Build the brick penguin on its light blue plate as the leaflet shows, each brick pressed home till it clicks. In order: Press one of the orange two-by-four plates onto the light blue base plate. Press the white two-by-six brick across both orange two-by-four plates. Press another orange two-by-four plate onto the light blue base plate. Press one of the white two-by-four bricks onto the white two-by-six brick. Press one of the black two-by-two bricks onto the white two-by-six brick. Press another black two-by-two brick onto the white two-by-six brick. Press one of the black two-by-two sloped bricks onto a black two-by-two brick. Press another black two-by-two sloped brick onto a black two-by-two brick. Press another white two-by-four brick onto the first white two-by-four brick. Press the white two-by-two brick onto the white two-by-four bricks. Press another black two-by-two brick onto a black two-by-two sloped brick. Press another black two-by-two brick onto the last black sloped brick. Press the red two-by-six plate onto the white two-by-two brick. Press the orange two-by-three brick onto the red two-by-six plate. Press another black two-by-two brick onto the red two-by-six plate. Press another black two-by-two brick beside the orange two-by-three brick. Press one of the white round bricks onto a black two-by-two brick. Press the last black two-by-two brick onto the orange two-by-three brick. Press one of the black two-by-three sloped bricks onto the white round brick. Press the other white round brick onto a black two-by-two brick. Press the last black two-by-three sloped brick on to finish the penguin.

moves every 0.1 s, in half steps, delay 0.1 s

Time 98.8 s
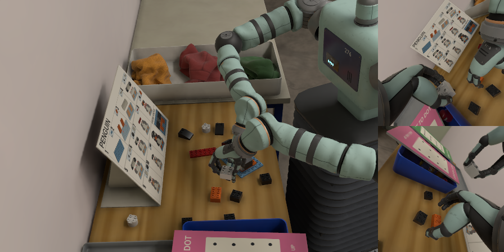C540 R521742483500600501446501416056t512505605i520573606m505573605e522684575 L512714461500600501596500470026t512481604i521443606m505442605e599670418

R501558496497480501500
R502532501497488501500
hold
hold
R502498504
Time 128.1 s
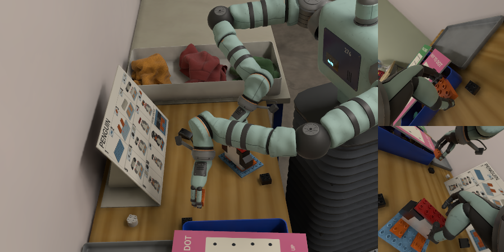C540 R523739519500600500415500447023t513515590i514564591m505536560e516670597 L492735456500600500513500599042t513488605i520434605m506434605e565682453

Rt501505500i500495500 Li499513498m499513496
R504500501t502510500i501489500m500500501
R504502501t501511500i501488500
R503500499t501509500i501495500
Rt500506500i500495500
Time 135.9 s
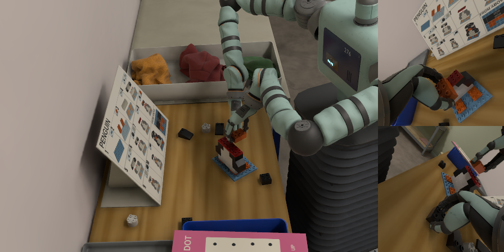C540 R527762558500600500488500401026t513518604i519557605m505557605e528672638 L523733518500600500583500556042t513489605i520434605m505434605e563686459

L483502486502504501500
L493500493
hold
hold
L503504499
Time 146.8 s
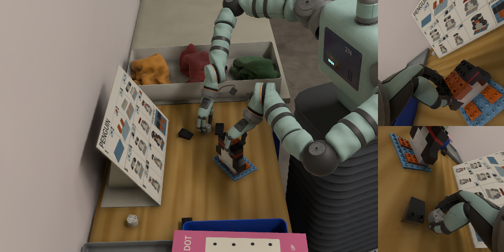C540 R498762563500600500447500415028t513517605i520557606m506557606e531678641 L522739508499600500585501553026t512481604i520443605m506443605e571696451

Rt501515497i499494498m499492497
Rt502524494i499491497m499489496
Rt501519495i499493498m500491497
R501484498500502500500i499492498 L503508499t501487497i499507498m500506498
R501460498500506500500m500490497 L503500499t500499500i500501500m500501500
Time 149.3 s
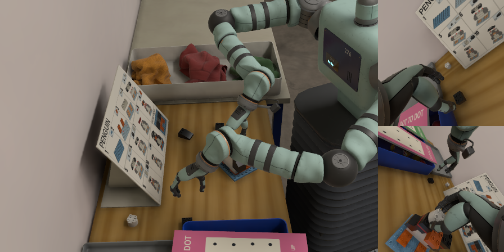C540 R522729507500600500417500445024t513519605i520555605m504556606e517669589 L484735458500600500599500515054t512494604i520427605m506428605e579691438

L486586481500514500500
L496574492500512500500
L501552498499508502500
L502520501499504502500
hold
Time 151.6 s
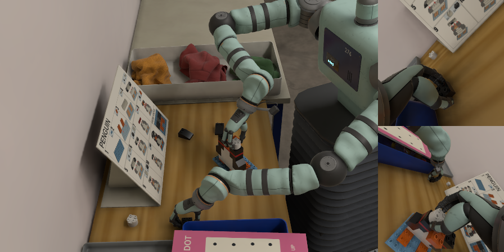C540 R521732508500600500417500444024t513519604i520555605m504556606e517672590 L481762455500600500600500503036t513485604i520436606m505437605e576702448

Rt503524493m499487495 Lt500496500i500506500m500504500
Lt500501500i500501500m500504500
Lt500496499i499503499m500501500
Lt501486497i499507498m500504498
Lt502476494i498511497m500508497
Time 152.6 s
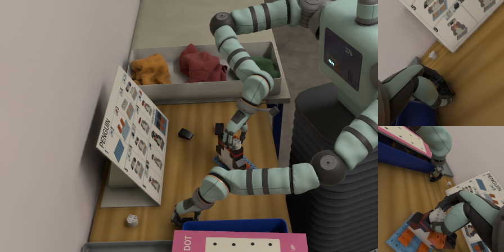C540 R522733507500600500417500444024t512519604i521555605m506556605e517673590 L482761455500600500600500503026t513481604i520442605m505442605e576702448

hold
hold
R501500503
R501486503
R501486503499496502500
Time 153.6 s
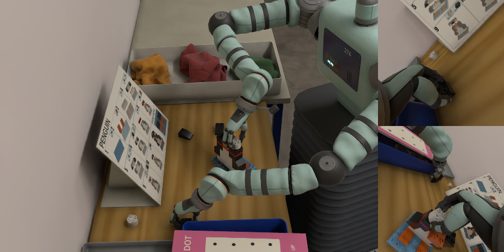C540 R522733508500600500419500441024t513519604i521555605m506556606e517673591 L481762454500600500600500503026t513481604i520442605m505442605e576702448

R501522503
hold
hold
hold
R501508503t502519495i498492498m499490497 L499472502500498500500
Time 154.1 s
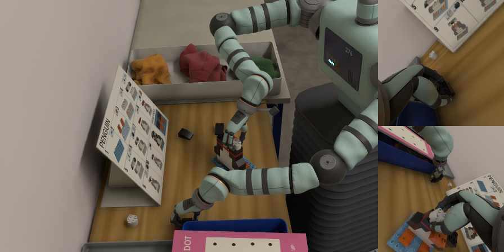C540 R521734508499600500419499441024t512519604i520555604m506556605e517674591 L481761454500600500600500503026t513481604i520442605m505442605e576702448

R501498503t501507499i499497499m500497499 L499444502500494500500
R502498501t500499500i500501500m500501500 L502420504500488500500
Rt500499500 L507404507498484499500
Rt500499500i500502500m500502500 L512400515498482499500
R502494504t500499500i500503500m500503500 L514400522500482500500e496458481
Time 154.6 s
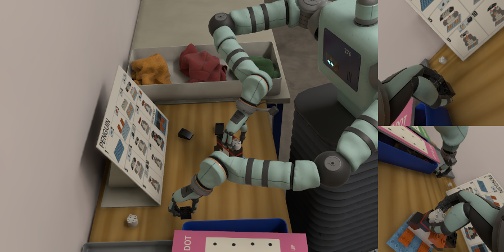C540 R521734507500600500419500441028t512516604i520556605m506557605e517673591 L481746455500600500599500512026t513481604i520442605m505442605e577696442

R498476506500498500500t500495500i500507500m500508500 L521408533501482498500e494460487
R490456515500496500500t500491500i500513501m500513500 L528420548501482498500e493468493
R469460539500492500500t500490500i500514501m500513500 L538442566500482500500
R448476564500486500500 L547466582500482500500
R437488576500484500500t500497500 L549484588501482498500
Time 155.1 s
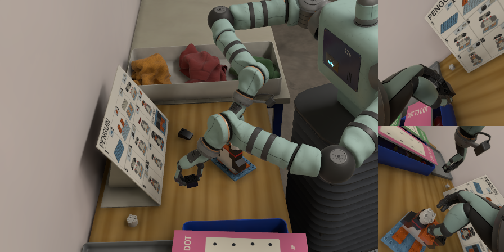C540 R518727512500600500421500438047t512509605i520568606m506569605e516669597 L488724466499600500596501529026t513481604i520442605m505442605e577688438

R436494578500484500500 L551496589501482498500
R435498577500486500500e519488587 L551500589499482497500
R436498575500486500500e522484575 L552500588499482497500
R437498573500484500500 L552500588501482498500
R437498573500484500500 L552500588501482498500
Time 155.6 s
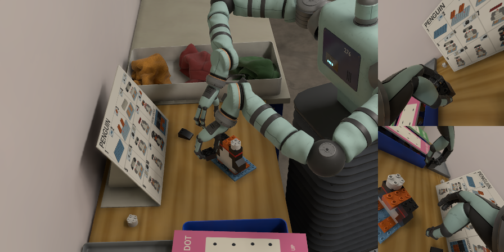C540 R501726531500600500430500428054t512506604i520573606m506573605e520666623 L500722487499600499590501544026t513481604i520442605m505442605e572688445

R438506572502486501500 L552502588501482498500
R440518568502484501500 L550504584501484498500
R451542559500484500500 L540512565500486500500
R462566547501484503500 L529518546500488500500t501477492i499514496
R474582528501484503500 L518512524
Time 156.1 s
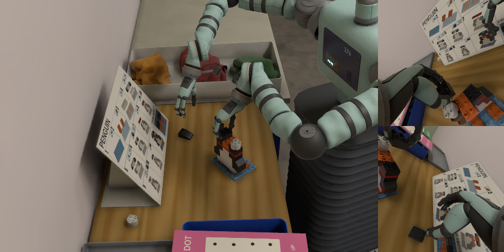C540 R484729551501600500442500419055t512506605i520573606m506573605e526666635 L513723511500600500582501558026t513481604i520442605m505442605e564686458

R486588514502484501500 L508502506501498498500
R494578508502488501500
R501558503501490503500
R504530501
hold
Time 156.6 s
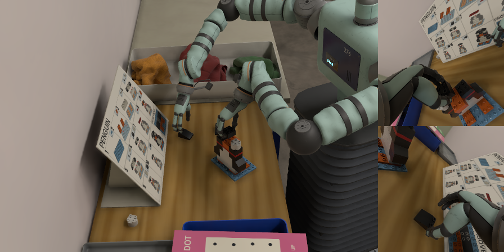C540 R478752557500600500453500412055t512506605i520573606m506573605e526679633 L516726515500600500579500561026t512481604i520443605m505442605e563686461

R503498499500500500500
hold
R503496499
Lt503476493
hold
R504496498
R505494496 L506496499
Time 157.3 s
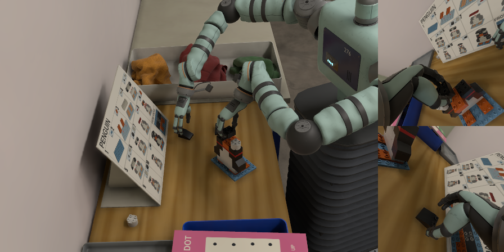C540 R478754557500600500455500411055t512506605i520573606m506573605e526680633 L516726515500600500579500561026t512481604i520443605m505442605e563686461

hold
hold
hold
R503520499t500506500i500496500m500495500 L503518495500496500500
R503540499 L502536494500494500500
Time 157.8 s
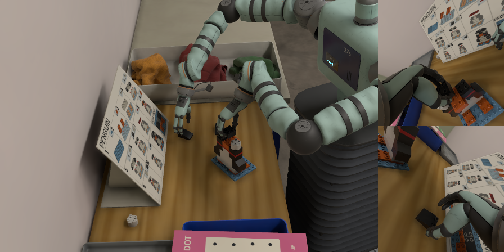C540 R478755557500600500455500411054t512506605i520573606m506573605e526680633 L516726515500600500579500562026t512481604i520443605m505442605e563686461

R501534498i500496500m500495500 L502528494t504476492
R503522499t500504500i500495500m500495500 L505514496
R504510498t500504500i500495500m500495500 L506506499
Rt500504500i500495500m500495500 L506506499
Rt500504500i500495500m500495500 L503512499
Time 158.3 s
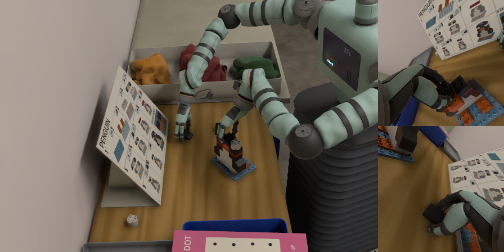C540 R478763557500600500455500411039t512513605i520566606m506565605e526685631 L516732514500600500577500563026t512481604i520443605m505442605e564690461

Rt500504500i500494500m500495500 L503518499
Rt500504500i500494500m500495500 L504516498
Rt500504500i500494500m500495500 L503516499
Rt500499500i500494500m500495500
Rt500505499i499497499m500498499
Rt501515497i499494498m500495498
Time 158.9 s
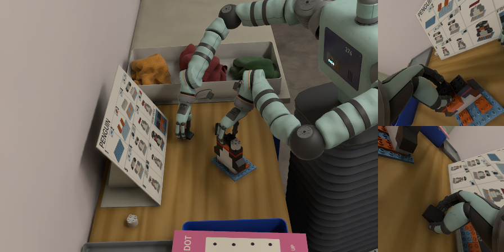C540 R478762557500600500455500411029t512516605i521558606m506558605e526685630 L516733514500600500577500563026t512481604i520443605m505442604e564691461

Rt502525493i498491497m499492497
Rt503526492i499489496m499491496
Rt503525492i498487496m499489496
hold
R498498499m500488496
hold
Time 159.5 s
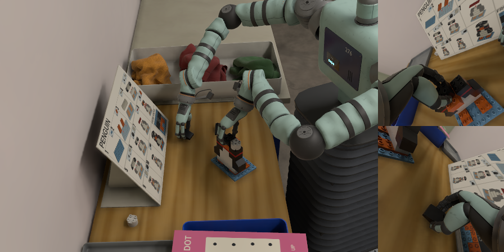C540 R478762557500600500455500411026t512519604i520558605m505558605e526685630 L516733514500600500577500563026t512481604i520443605m505442604e564691461

hold
L503520499
L503522499
L503524499
hold
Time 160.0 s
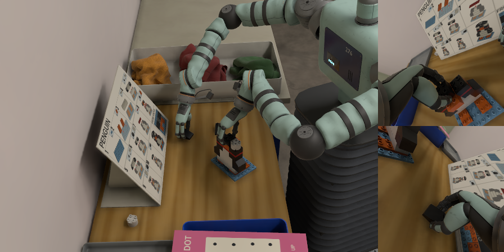C540 R478762557500600500455500411026t513519604i520558605m506557605e526685630 L516733514500600500577500563026t512481604i520443605m505442604e564691461

hold
R498474499e494480501 L503510499t501488498i499507499m500506499
R498450499 L503500499t500499500i500500501m500501500
R501440498 L503498499t500501500i500499500m500499500
R504442501 Lt500501500i500498500m500498500
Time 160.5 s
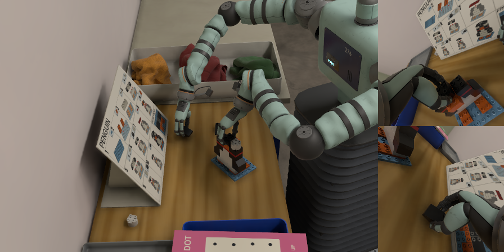C540 R478757557500600500455500411026t513519604i520558605m506557605e525681631 L516733514501600500577499563027t512482604i520443606m505442605e564691461

R506462499 L506498499t500501500i500497500m500497500
L506494499t500502500i500497500m500497500
L509474494500502500500t501508500i500489499m500491500
L518456483500508500500t501510500i500487499m500489500e504482476
L539464456500516500500e526496440
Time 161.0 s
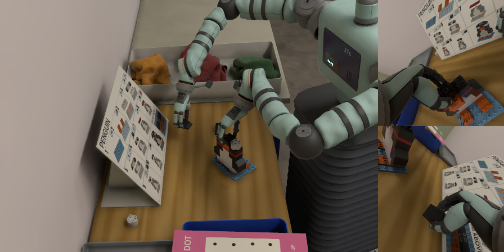C540 R478750557500600500455500411026t513519604i520558605m506557605e526677633 L517731514500600500578500563035t512486604i520438606m505437605e564689460

L558480428500524500500m500494500e553512410
L560494410500528500500
L552506405500528500500
Rt501524492 L541512402500528500500
L532516399498528499500
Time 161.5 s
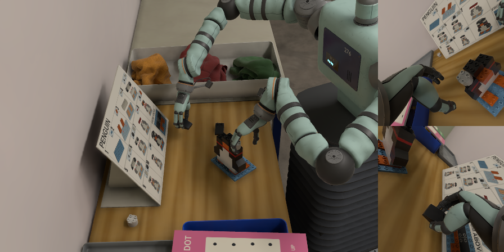C540 R478750556500600500455500411026t513519604i520558605m506557605e526677633 L529727495500600500590500544054t513494604i520427605m505427605e580692437

L521520396498528499500
L513522398500528500500
L503524398500528500500
L495526403500528500500
L488524420500524500500
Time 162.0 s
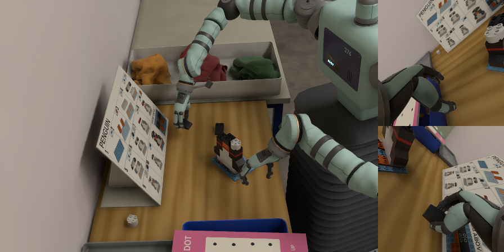C540 R478750557500600500455500411026t511519604i520557605m506558605e526677633 L534733466500600500598500518054t513494604i520427605m505427605e610691418

L487520441499518502500
L491512470499510502500
hold
hold
hold
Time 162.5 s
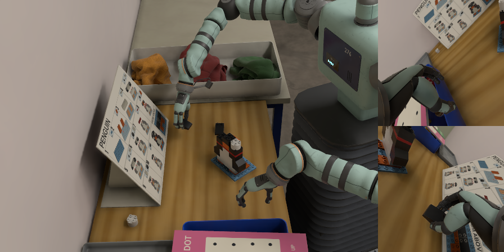C540 R478750556500600500455500411026t511519604i520557605m506558605e526677633 L531738452500600500600500504054t513494604i520427605m505427605e618689415

hold
hold
hold
R503496502t503524493i499487497m499488495 L501498503
hold
hold
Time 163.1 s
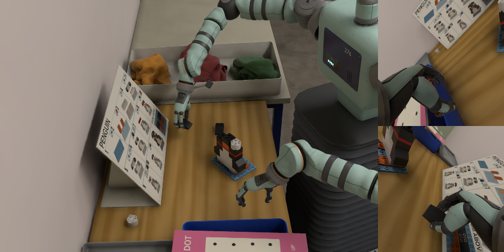C540 R478750557500600500455500411026t512519604i520557605m506558605e526677633 L531738453500600500600500505054t513494604i520427605m505427605e618689415

hold
B500502497
B501508489
B501516477
B502524465
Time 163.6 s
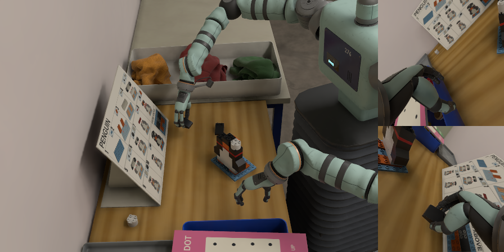C540 R479750559500600500453500412026t512519604i520557606m505557605e527677633 L529737454500600499600500502054t513494604i520427605m505427605e617689414

B503532454
R504496493t504525492 B504539445
B505544438
B506548432
R500498500 B507550428
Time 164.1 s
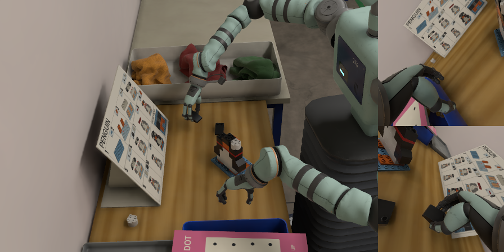C540 R488750567500600500436500423026t512519604i520557606m505557605e549677631 L516738454500600500598500482054t513494604i520427605m505427605e596689399

B507552425
B507552425
B507550428
B506547432
B505544438
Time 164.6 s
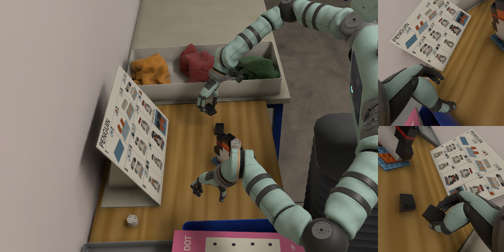C540 R503750577500600500417500445026t513519604i520557606m505557605e579677621 L498738460500600500589500455054t513494604i520427605m505427605e559689386

B504538446
B504531455
B503524465
B501516477
B500508489
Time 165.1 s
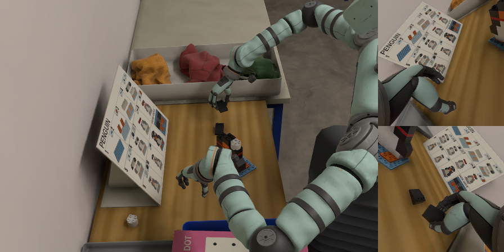C540 R513750580500600500409500460026t513519604i520557606m505557605e598677610 L488738466500600500580500440054t513494604i520427605m505427605e532689382

hold
hold
hold
hold
hold
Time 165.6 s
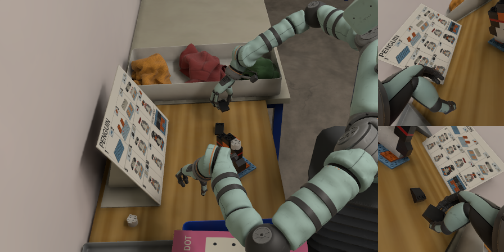C540 R514750581500600500408500461026t513519604i520557606m505557605e600677608 L488738468500600500579500439054t513494604i520427605m505427605e529689382

hold
hold
hold
L483488496500496500500
L460482492500492500500
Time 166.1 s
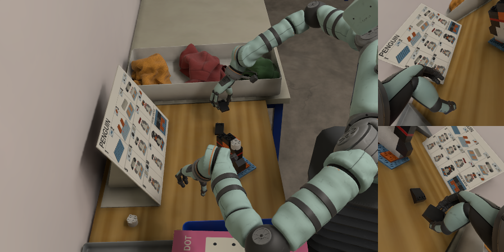C540 R514750581500600500408500461026t513519604i520557606m505557605e600677608 L487738467500600500579500439054t513494604i520427605m505427605e529689382

L437494489500488500500
L420512487500484500500
L413522486500484500500
L415528484499484502500
L416532485501484503500
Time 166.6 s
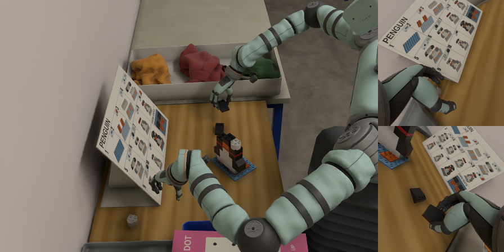C540 R514750581500600500408500461026t513519604i520557606m505557605e600677608 L467740464501600500587499450054t513494604i520427605m505427605e526690388

L418534486501484503500
L419536484499482502500
L423540485499484502500
L436536488501486503500
L452530492499488502500
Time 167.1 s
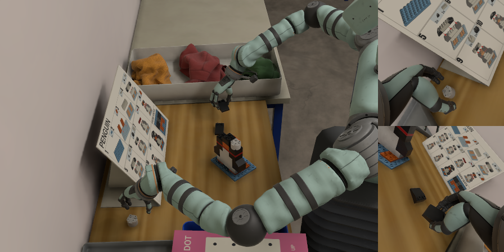C540 R514750581500600500408500461026t513519604i520557606m505557605e600677608 L444751460501600500593499464054t513494604i520427605m505427605e521695401

L476516496
hold
L503498499501500503500
hold
hold
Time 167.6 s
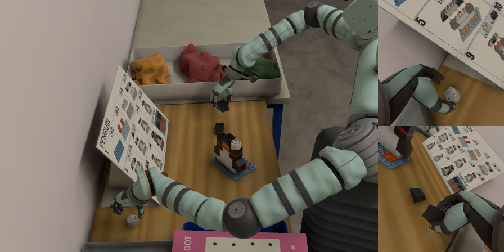C540 R514750581500600500408500461026t513519604i520557606m505557605e600677608 L439754459500600500595500467054t513494604i520427605m505427605e519697407

L504518498t500495500i500504500m500503500
L505536496t500493500i500506500m500505500
L505534496
L504524498t500495500i500505500m501505500
L503510499t500496500i500505500m501504500
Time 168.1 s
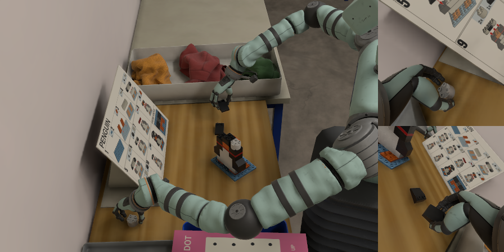C540 R514750581500600500408500461026t513519604i520557606m505557605e600677608 L439760459500600500595500467045t513489604i520432605m505431605e520700409

Lt500496500i500505500m500505500
Li500505500m500504500
Lt500496500i500504500m500504500
Li500504500m500504500
Lt500497500i500504500m500504500
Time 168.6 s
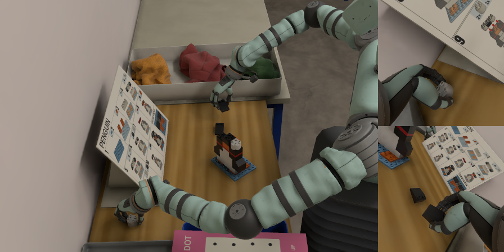C540 R514750581500600500408500461026t513519604i520557606m505557605e600677608 L439762459500600500595500467033t513484604i520439605m505437605e520701409

Lt500497500i500504500m500504500
Li500502500m500504500
Lt500502500i499499500m500504500
Lt500496500i499502500m500501500
Lt501486497i499506498m500505498
